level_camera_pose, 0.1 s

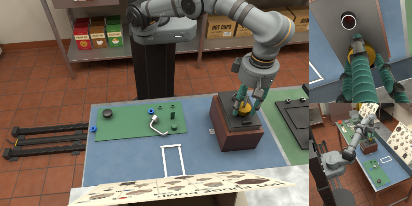R 282 622 517, 0 100 0, 88 0 47, 51. Base. Camera 1571, -3 75 66, 100 3 0
R571655379500600500588500547051 B500500500

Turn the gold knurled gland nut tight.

R571655379500600500583500556045
